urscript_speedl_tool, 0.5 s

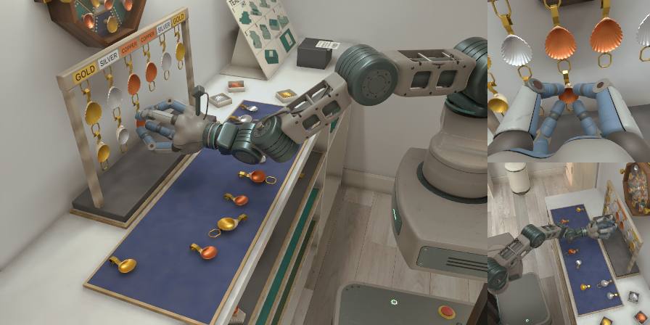R -238 488 881, -93 -2 38, 21 80 56, 29, tips 0 -24 158, 24 0 157, 0 24 157, -24 0 157. Base. Camera 631, -1 57 82, 100 2 0

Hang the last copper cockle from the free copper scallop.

speedl(in_tool([0.000, 0.001, -0.032, -0.05, -0.04, 0.00]), a=5)
rq_move(180)
set_thumb([0.000, -0.019, 0.001])
set_index([0.017, 0.000, 0.000])
set_middle([0.000, 0.019, 0.001])
set_ring([-0.017, 0.000, 0.000])
set_base([0.000, 0.000, 0.000])
